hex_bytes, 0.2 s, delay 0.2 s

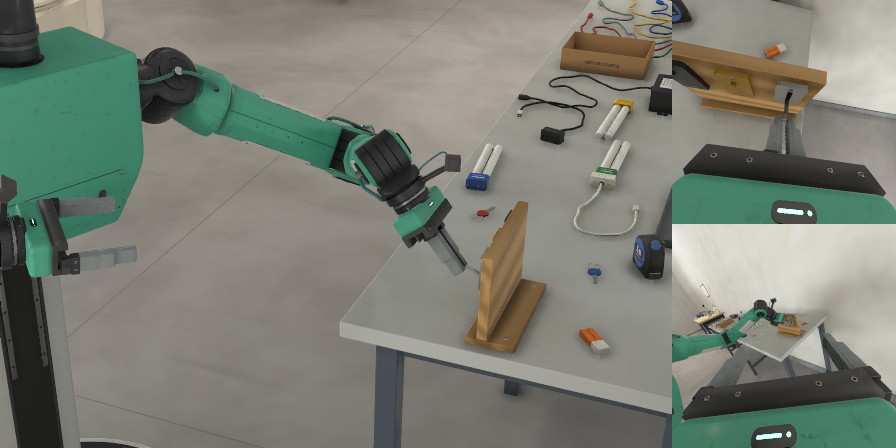R -287 673 1292, 92 7 39, 38 13 -91, 110. L 197 858 1530, 58 77 -25, -39 -1 -92, 6. Base. Camera 1825, 0 46 89, 100 -1 0

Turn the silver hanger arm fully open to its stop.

8008008008008008000007E2801826800800800F23800800800
